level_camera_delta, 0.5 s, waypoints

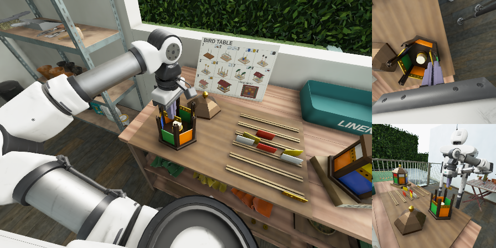R -49 366 365, 0 100 0, -49 0 -87, 2. Base. Camera 576, 0 75 66, 100 0 0

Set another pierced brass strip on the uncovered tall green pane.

R476510507500500501498 B500500500
